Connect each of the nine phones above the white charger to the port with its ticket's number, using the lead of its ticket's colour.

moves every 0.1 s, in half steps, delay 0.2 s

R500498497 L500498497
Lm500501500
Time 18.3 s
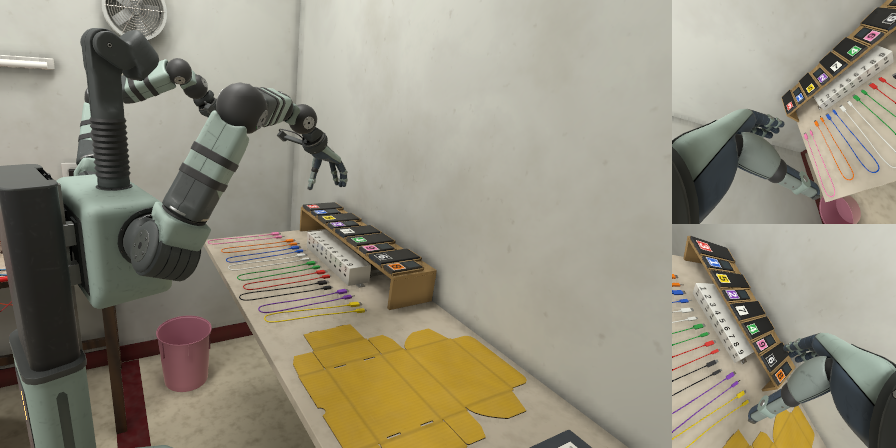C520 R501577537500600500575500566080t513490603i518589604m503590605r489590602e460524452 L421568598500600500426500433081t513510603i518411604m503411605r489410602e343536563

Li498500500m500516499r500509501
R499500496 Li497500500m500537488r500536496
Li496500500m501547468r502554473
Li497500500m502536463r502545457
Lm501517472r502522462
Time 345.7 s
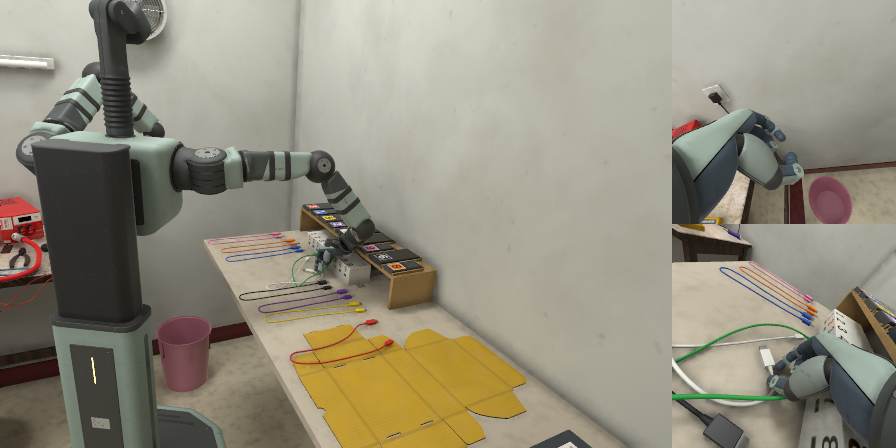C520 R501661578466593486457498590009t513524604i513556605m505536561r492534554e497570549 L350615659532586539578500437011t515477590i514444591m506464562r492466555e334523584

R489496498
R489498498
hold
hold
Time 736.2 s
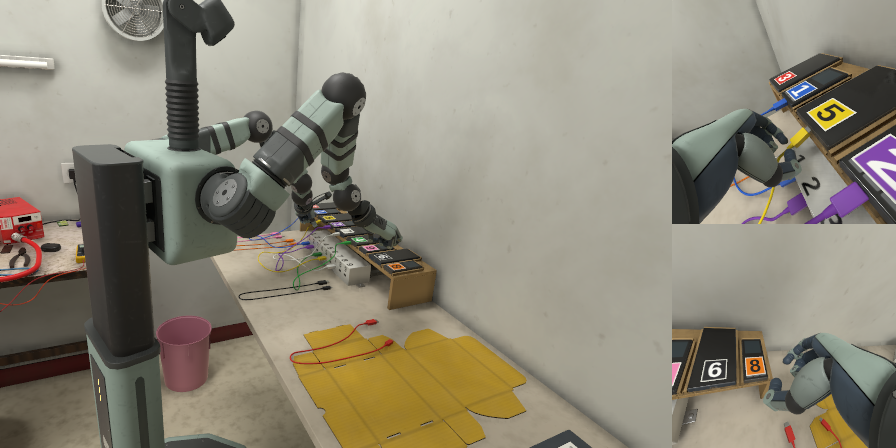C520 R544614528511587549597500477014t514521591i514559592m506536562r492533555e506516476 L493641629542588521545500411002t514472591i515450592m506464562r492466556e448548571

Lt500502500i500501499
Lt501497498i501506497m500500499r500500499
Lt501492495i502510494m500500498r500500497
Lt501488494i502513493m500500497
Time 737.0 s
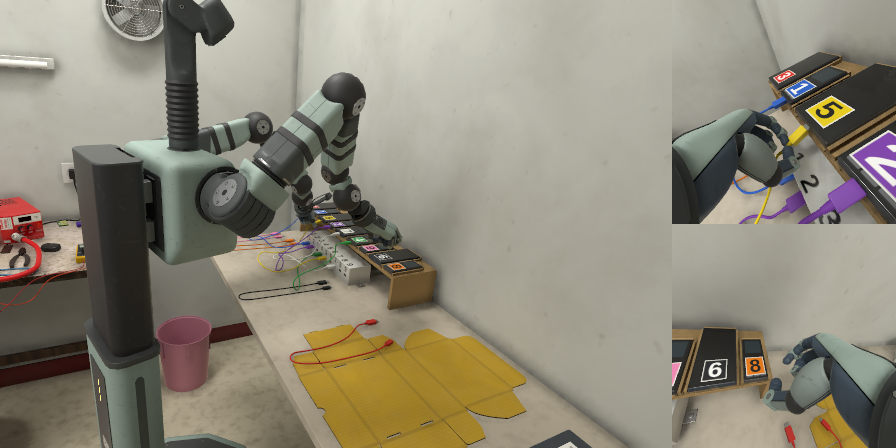C520 R544614528511587549597500477014t514521591i514559592m506536562r492533555e506516476 L493642629542588521545500411000t515469589i518456591m506464559r492466553e448548571

L501498498t500498499i499503499r500500498
L501498498t500498499m500500498r500499498
L501498498t500498499i499503499m500499499
L501498498i500502499m500499501r500499501
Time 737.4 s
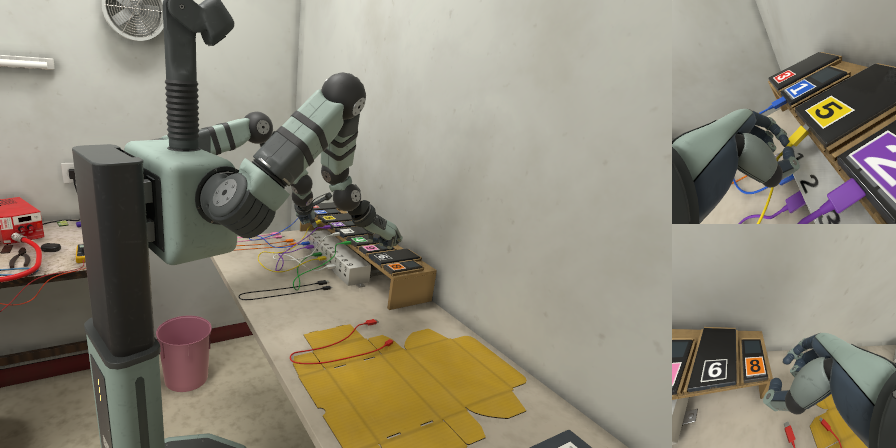C520 R544614528511587549597500477014t514521591i514559592m506536562r492533555e506516476 L493642629542588521545500411000t515469590i517456592m506464556r492466550e448548571

Lt500498499m500500502r500500502
Lm500500503
L498496499t500499500m500500503r500501502
L497492501i500502500r500501502
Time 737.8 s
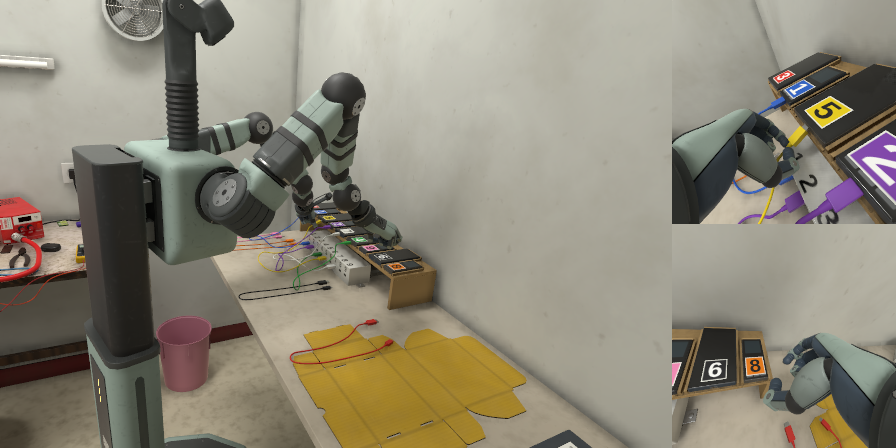C520 R544614528511587549597500477014t514521591i514559592m506536562r492533555e506516476 L493642629542588521545500411000t514470590i516455592m506463556r492465550e448548570

L496490503m500500502
L496490503r500500502
L498490504
L498490504
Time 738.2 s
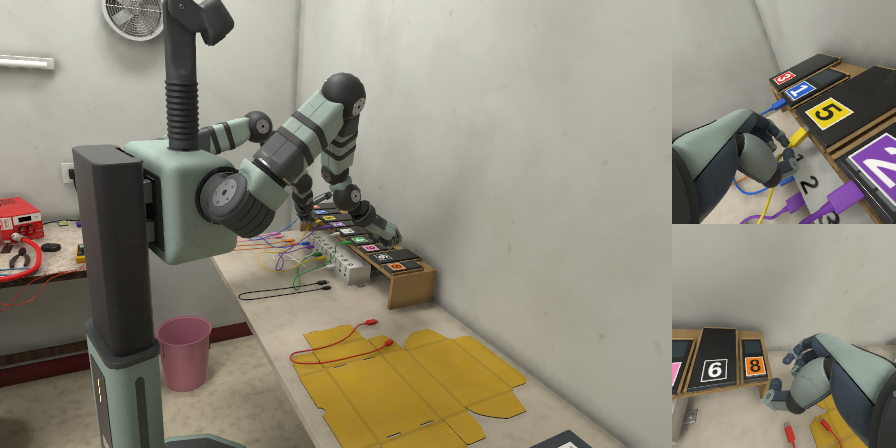C520 R544614528511587549597500477014t514521591i514559592m506536562r492533555e506516476 L493641629542588521545500411000t514470591i516456592m506463559r492466553e448547571

L498492504m499500501
L501494503
hold
hold
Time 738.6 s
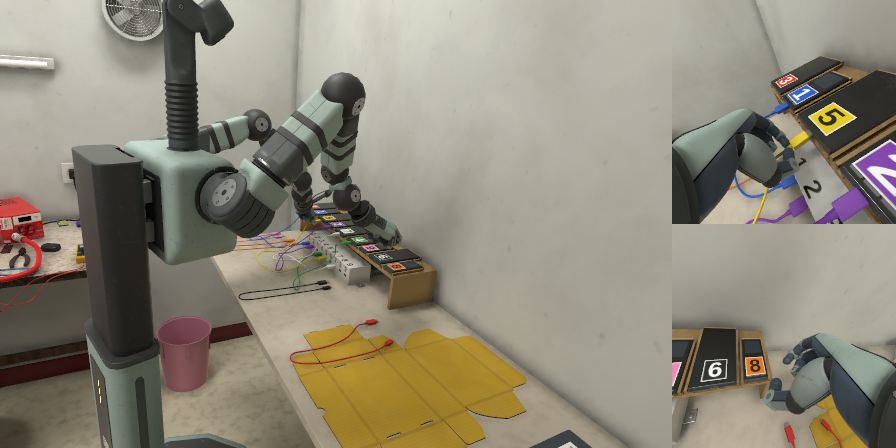C520 R544614528511587549597500477014t514521591i514559592m506536562r492533555e506516476 L492639630542588521545500411000t514470591i516456593m506463560r492466554e447546571

L503496499
L503494499
L503492499
L504494500
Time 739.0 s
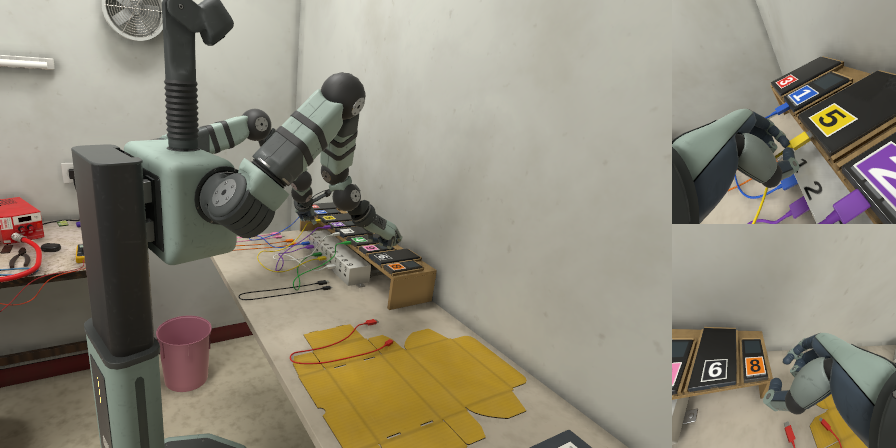C520 R544614528511587549597500477014t514521591i514559592m506536562r492533555e506516476 L492639630542588521545500411000t514470591i516456593m505463561r492466554e447546571

L506496501500498500500
L506498501500496500500
L509498500500494500500
L511498501501494498500
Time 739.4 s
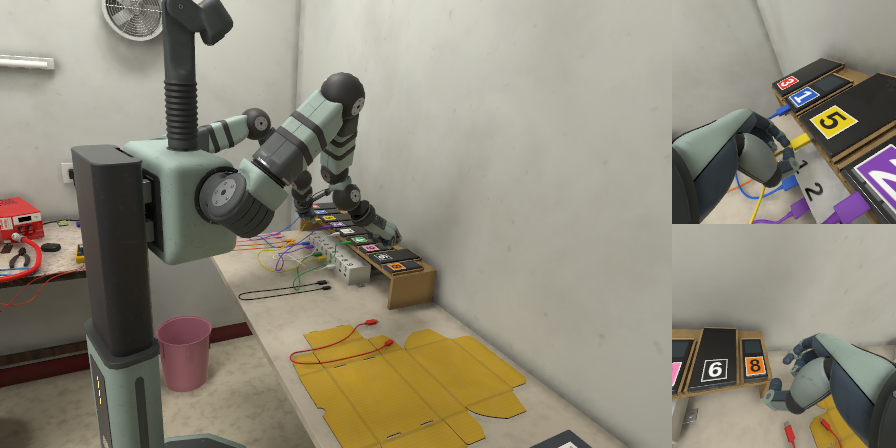C520 R544614528511587549597500477014t514521591i514559592m506536562r492533555e506516476 L492638630541588522546500411000t514470591i516456593m505463561r492466554e447546571

L512498499501496498500
hold
hold
hold
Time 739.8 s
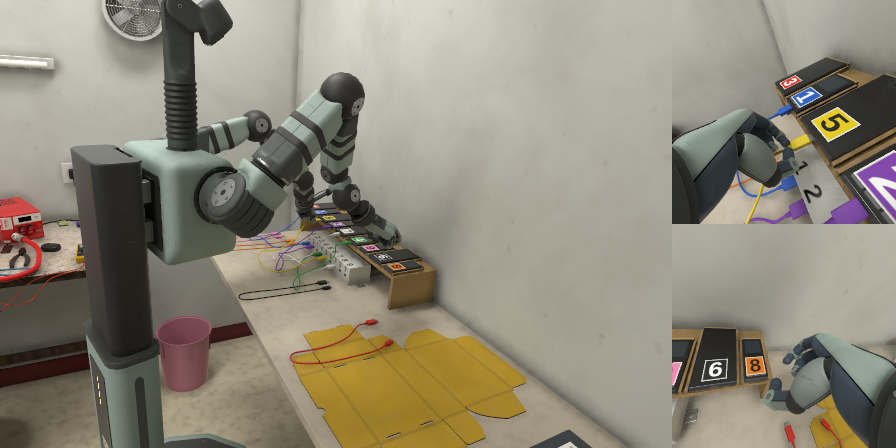C520 R544614528511587549597500477014t514521591i514559592m506536562r492533555e506516476 L492638630540588524550500413000t514469591i516455592m505463561r492466554e448547570

L509496500492502494500
L510496498485502490500
L512496499482500491500
L512498499482500491500
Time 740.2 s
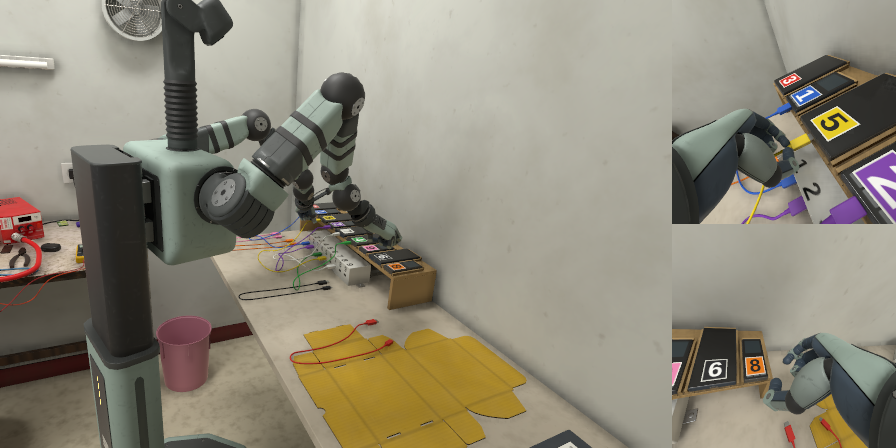C520 R544614528511587549597500477014t514521591i514559592m506536562r492533555e506516476 L492638630543588520550495413000t514469591i516455592m505463561r492466554e447547571

L512496499490502493500
L512496499
hold
hold
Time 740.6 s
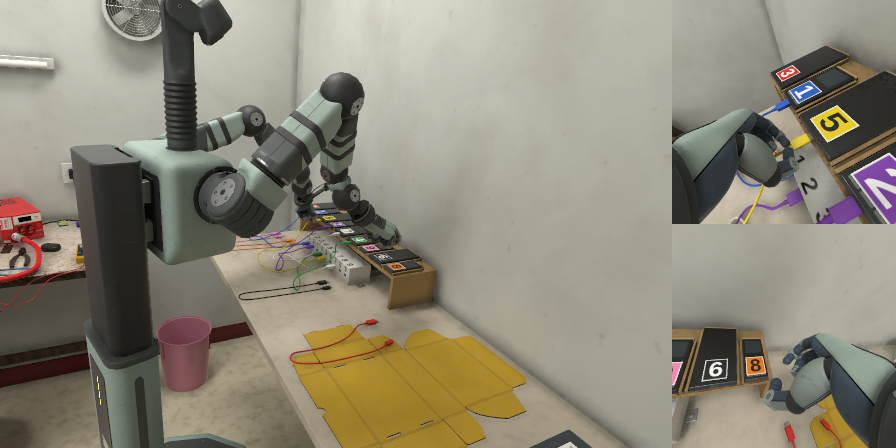C520 R544614528511587549597500477014t514521591i514559592m506536562r492533555e506516476 L492638630547588511549485414000t514469590i516455592m505463561r492466554e443544575

L515496501498498499500
L517496502498496499500
L519496503501496498500
L520496501
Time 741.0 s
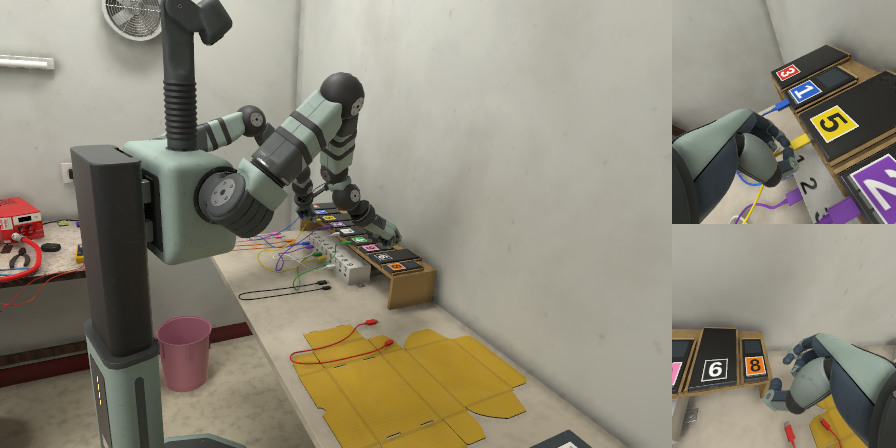C520 R544614528511587549597500477014t514521591i514559592m506536562r492533555e506516476 L493638630546588511551484415000t514469590i516455592m505463561r492466554e443545575

L521496502501498498500
L523496503501496498500
hold
Lt501499500i499497499m500500502r500500502
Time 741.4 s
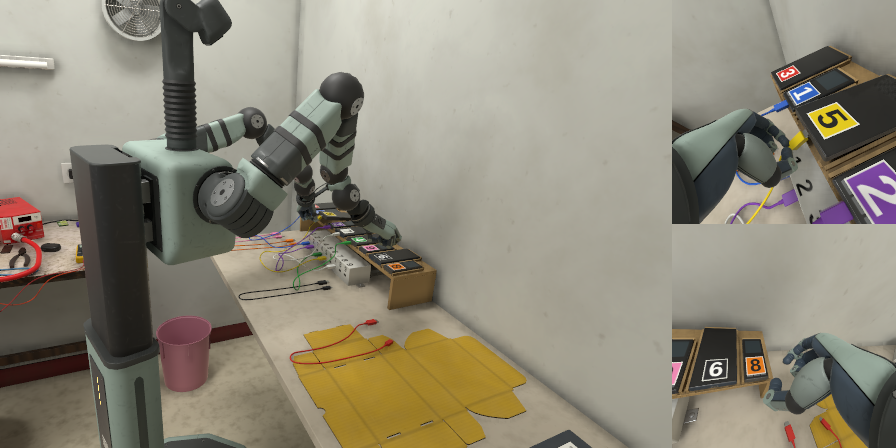C520 R544614528511587549597500477014t514521591i514559592m506536562r492533555e506517476 L495638630547587513553484417000t513468590i516456593m505463561r492466554e444546574

hold
Lt502499500
Li500498500
hold
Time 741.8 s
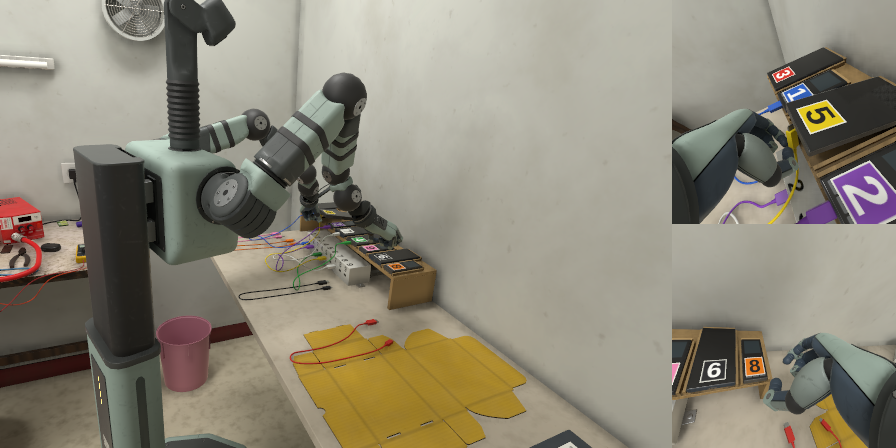C520 R544614528511587549597500477014t514521591i514559592m506536562r492533555e506516476 L496638630546588513554484417000t513469591i516454591m505463562r492466556e445547574

hold
hold
hold
hold
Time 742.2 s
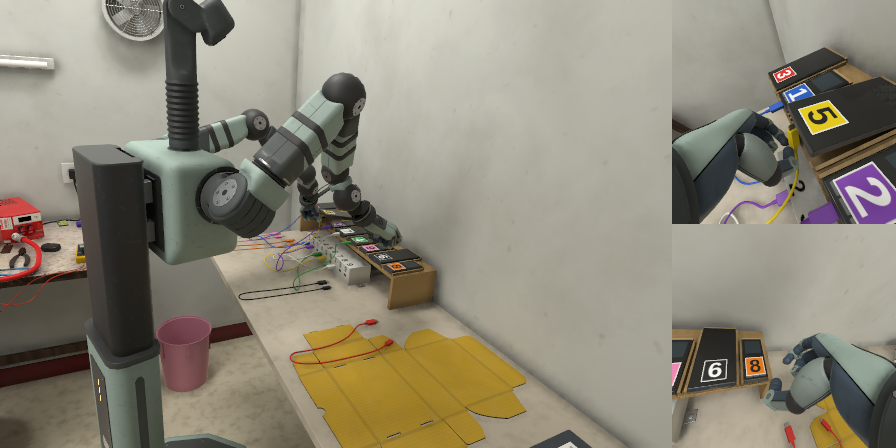C520 R544614528511587549597500477014t514521591i514559592m506536562r492533555e506516476 L496638631546588513554484417000t514469591i516453591m505463563r492466556e445547574

hold
hold
L498500499t502499499
L496502498
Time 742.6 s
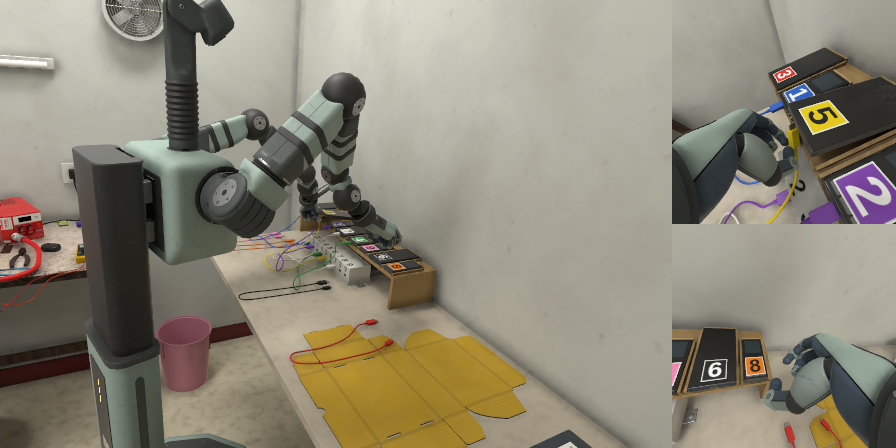C520 R544614528511587549597500477014t514521591i514559592m506536562r492533555e506516476 L496638630546588513554484417000t514469591i516453591m505463563r492466556e445547574

L496502498
L496502498
L498502499
L498504499
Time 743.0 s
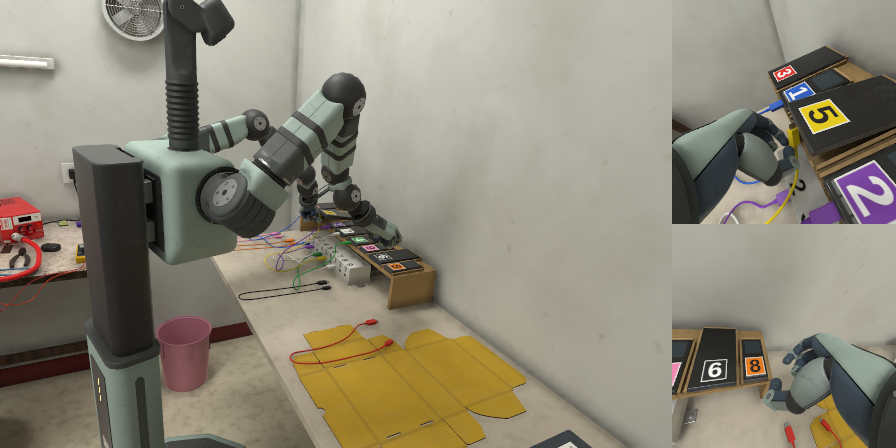C520 R544614528511587549597500477014t514521591i514559592m506536562r492533555e506516476 L496639630546588513554484417000t515468590i516453591m505463563r492466556e445547574

L496504498t500499500
L496502498
L496502498
L498502499
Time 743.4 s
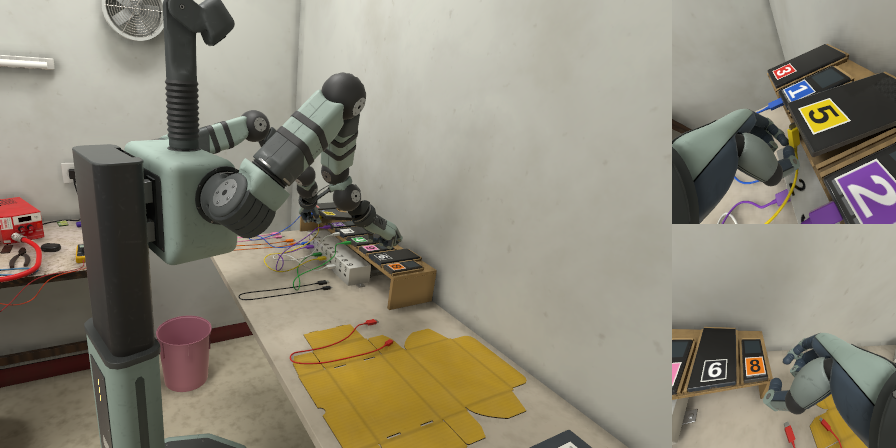C520 R544614528511587549597500477014t514521591i514559592m506536562r492533555e506516476 L496640630546588513554484417000t515468590i516453591m505463563r492466556e445548574

L497502501
L496504500t500500499
L496504498
L496502498
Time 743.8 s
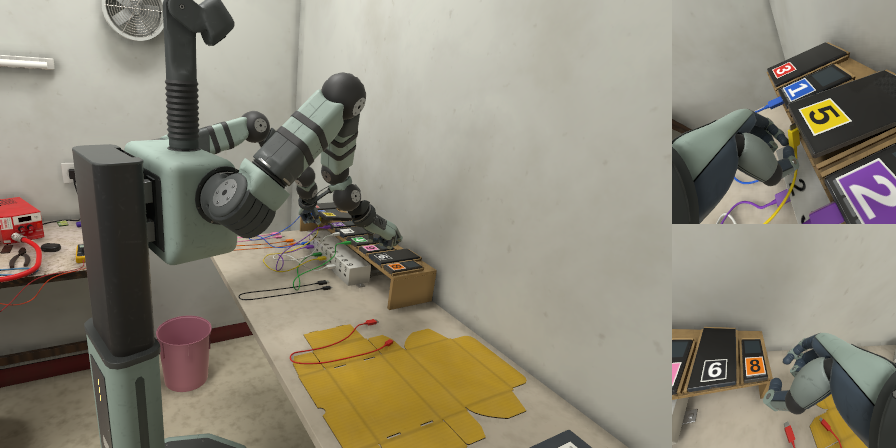C520 R544614528511587549597500477014t514521591i514559592m506536562r492533555e506516476 L496641630546588513554484417000t515468591i516453591m505463563r492466556e445548574

L498500499
L498502499
hold
Lt501500500
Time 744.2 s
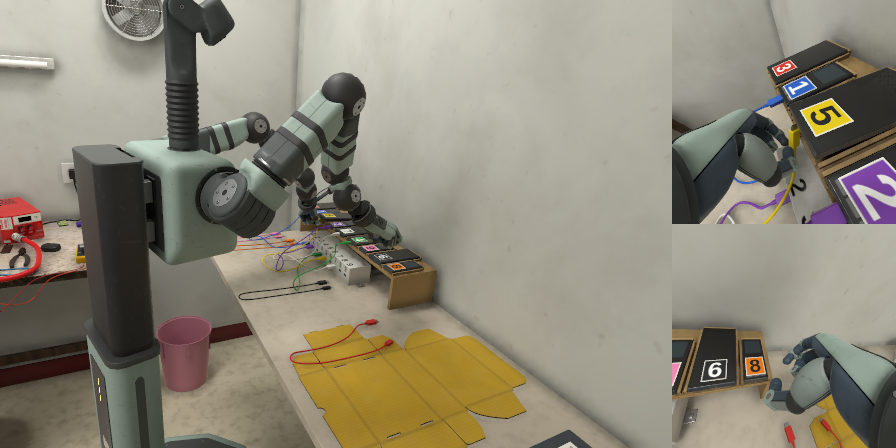C520 R544614528511587549597500477014t514521591i514559592m506536562r492533555e506516476 L495642631546588513554484417000t514469590i516453591m505463563r492466556e445549574

hold
hold
Lt501500501
hold
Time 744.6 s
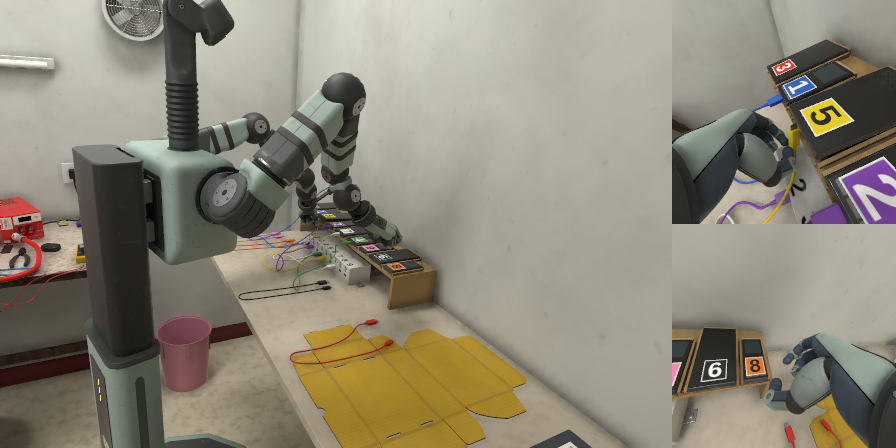C520 R544614528511587549597500477014t514521591i514559592m506536562r492533555e506516476 L495642631546588513554484417000t514469590i516453591m505463563r492466556e445549574

L496498500
Lt501499500
hold
hold
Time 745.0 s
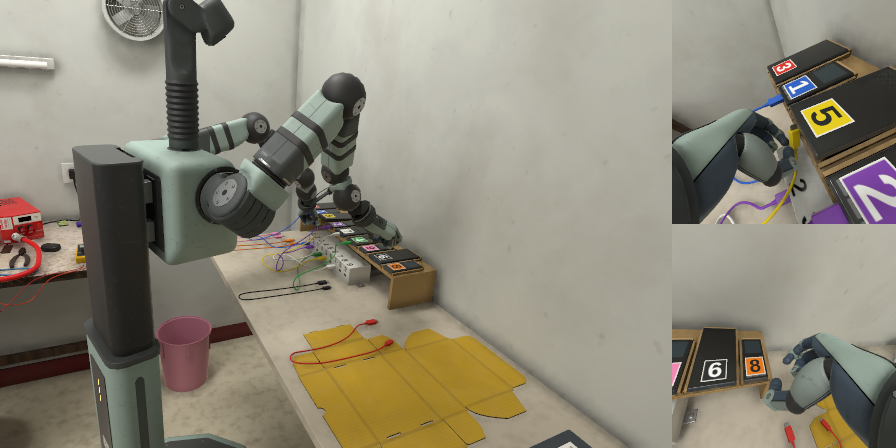C520 R544614528511587549597500477014t514521591i514559592m506536562r492533555e506516476 L495642631546588513554484417000t514469591i516453591m505463563r492466556e445549574

hold
L498500499
L498502499
L496504498
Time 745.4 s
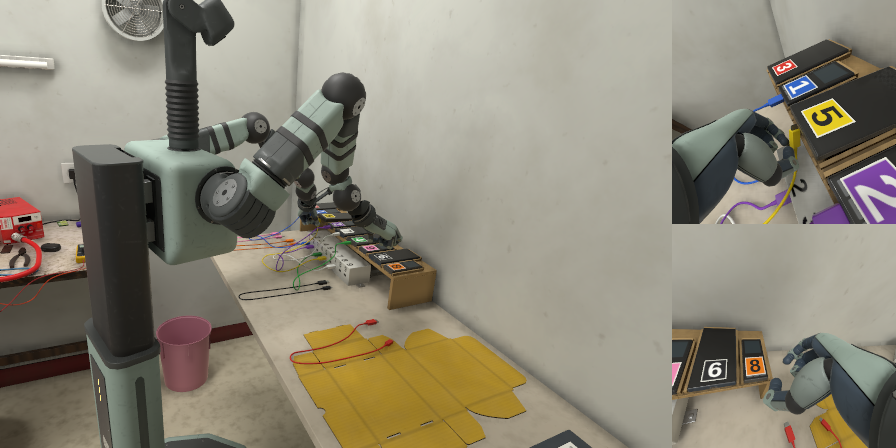C520 R544614528511587549597500477014t514521591i514559592m506536562r492533555e506516476 L495642631546588513554484417000t514469591i516453591m505463563r492466556e445549575

hold
L496502498
L496504498
L496504498
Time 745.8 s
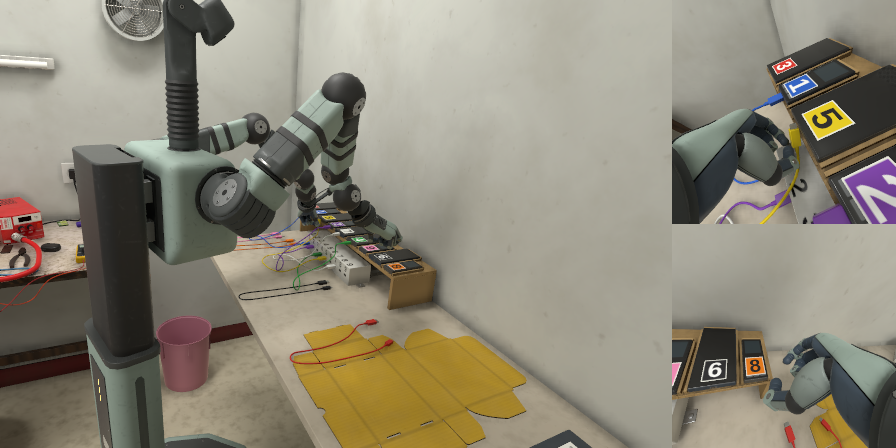C520 R544614528511587549597500477014t514521591i514559592m506536562r492533555e506516476 L495643631546588513554484417000t515468591i516453591m505463563r492466556e445550575

L498502499
L498502499
L496504498
hold
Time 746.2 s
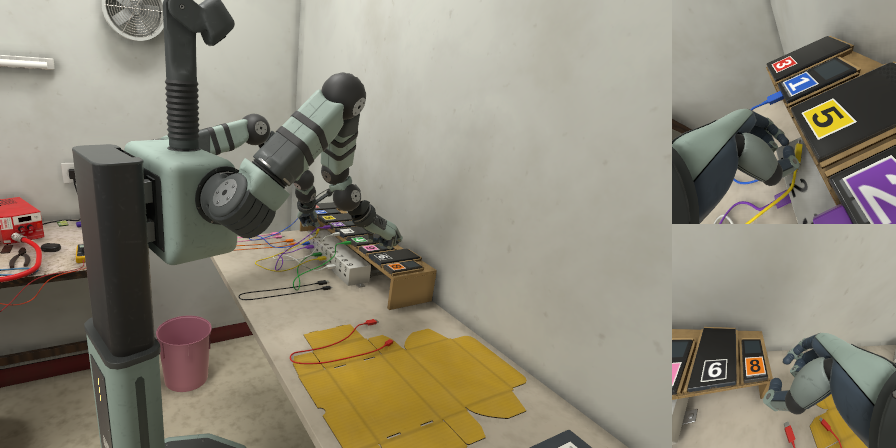C520 R544614528511587549597500477014t514521591i514559592m506536562r492533555e506516476 L495644631546588513554484417000t515468591i516453591m505463563r492466556e445550575

L496502498
hold
hold
hold
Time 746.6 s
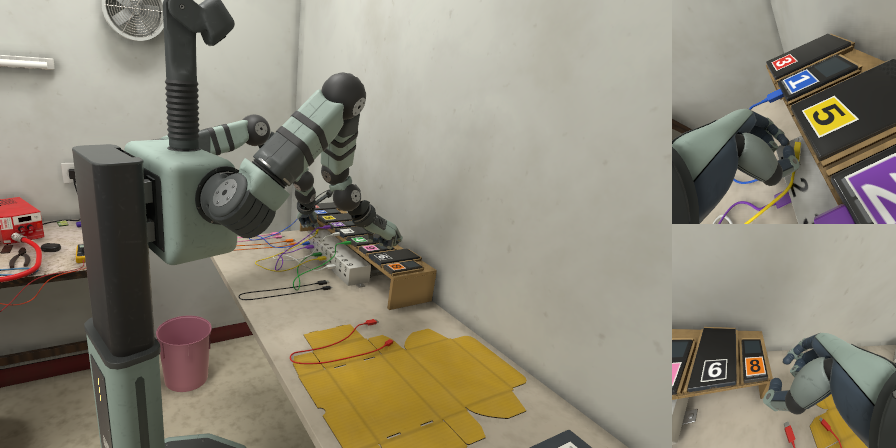C520 R544614528511587549597500477014t514521591i514559592m506536562r492533555e506516476 L494645631546588513554484417000t515468591i516453591m505463563r492466556e446551575

L499498497501498498500t499504500i499496500
L501500498499494497500t499508500i499493500
L502502496497492496500t499511501i498490500
L504502497498490495500i499493500
L501502498498490495500t500504500
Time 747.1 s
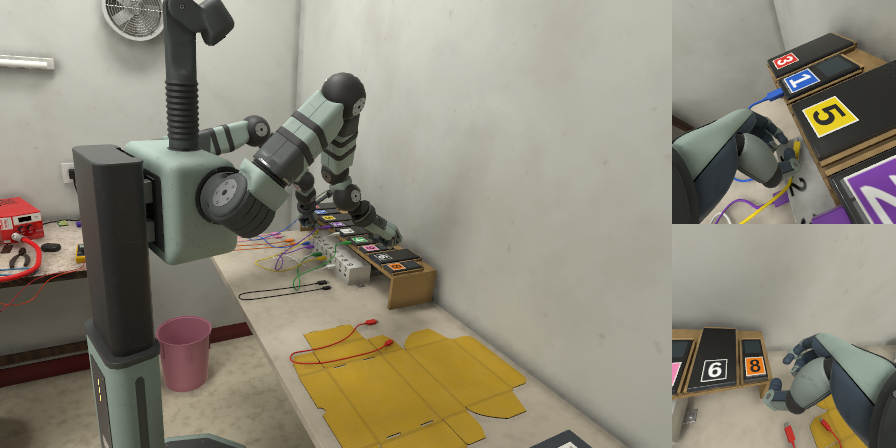C520 R544614528511587549597500477014t514521591i514559592m506536562r492533555e506516476 L495645631547587514555484418002t515471591i515449591m505463563r492466556e446551575

L502502496498490495500
L502500496498490495500
L502500496498490495500
L501502498497492496500
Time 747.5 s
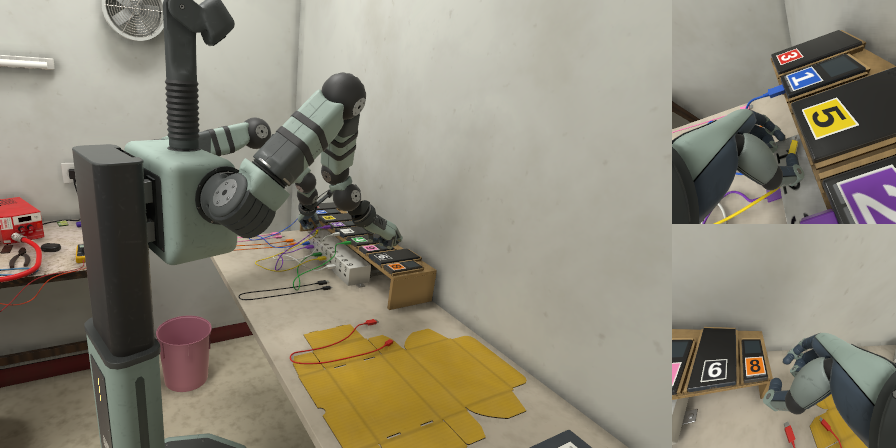C520 R544614528511587549597500477014t514521591i514559592m506536562r492533555e506516476 L496646630549585517561480424013t514479591i514443591m505463563r492466556e446553575

L501506498
L501508498
L499510497
L499508497
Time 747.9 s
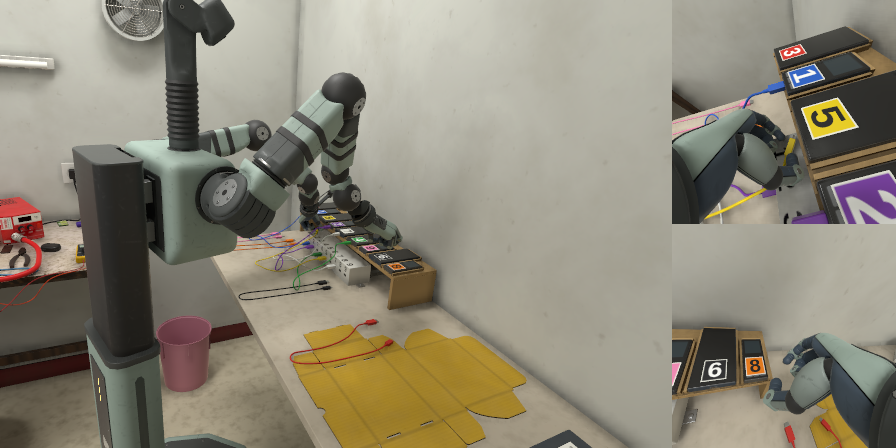C520 R544614528511587549597500477014t514521591i514559592m506536562r492533555e506516476 L497647630550585518564477427013t514478591i514442592m505463563r492466556e447555575

L501506498
L500506500
hold
L498498499
